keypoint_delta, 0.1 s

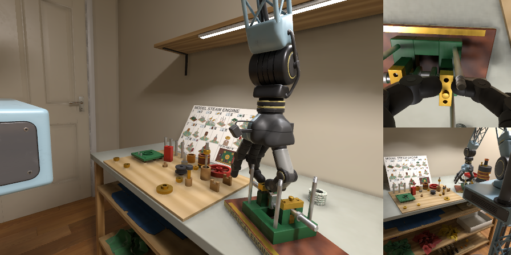R 189 197 431, 4 100 0, -27 1 96, 10, tips 0 -19 158, 30 97 176, 0 15 160, -30 95 176. Camera 1096, 1 15 99, 100 -5 0

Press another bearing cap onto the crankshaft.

R501503500497499509503499489t500518488i500500500m500471480r500500500
